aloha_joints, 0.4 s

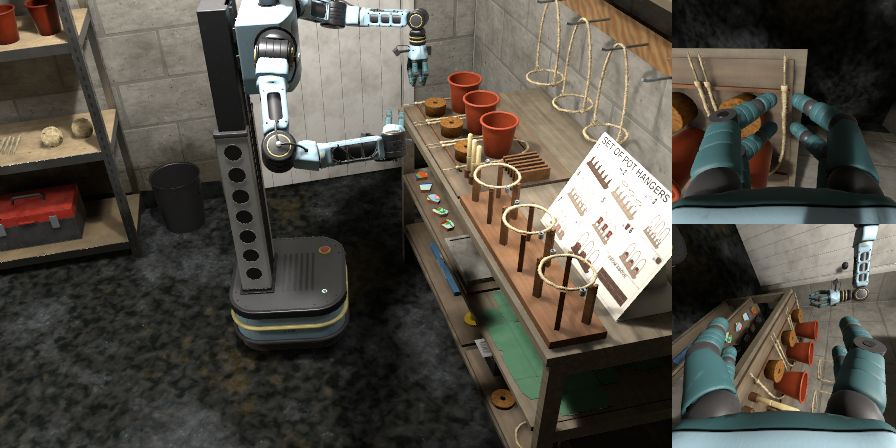R joints -7 52 -1 103 118 -78 -74, 390 -216 926, 4 92 -39, 20 37 91, 112, tips 19 -66 131, 19 66 131, -19 66 131, -19 -66 131. L joints 47 48 -47 77 70 -89 -62, 521 318 849, -3 -16 -99, -17 97 -15, 14, tips 18 15 131, 19 -15 131, -19 -15 131, -19 15 131. Torso joints 711. Base. Camera 273 -2027 1931, -3 81 -59, 100 -1 -7
[0.813, 0.832, -0.823, 1.345, 1.228, -1.559, -1.076, 0.12, 0.018, 0.015, 0.131, 0.019, -0.015, 0.131, -0.019, -0.015, 0.131, -0.019, 0.015, 0.131, -0.125, 0.914, -0.017, 1.792, 2.067, -1.362, -1.298, 1.00, 0.019, -0.066, 0.131, 0.019, 0.066, 0.131, -0.019, 0.066, 0.131, -0.019, -0.066, 0.131, 0.711, 0.000, 0.000, 0.000]

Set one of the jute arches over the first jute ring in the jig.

[0.746, 0.762, -0.850, 1.231, 1.188, -1.425, -1.141, 0.12, 0.018, 0.015, 0.132, 0.019, -0.015, 0.131, -0.019, -0.015, 0.131, -0.019, 0.015, 0.131, -0.125, 0.914, -0.017, 1.792, 2.067, -1.363, -1.298, 1.00, 0.019, -0.066, 0.131, 0.019, 0.066, 0.131, -0.019, 0.066, 0.131, -0.019, -0.066, 0.131, 0.711, 0.000, 0.000, 0.000]
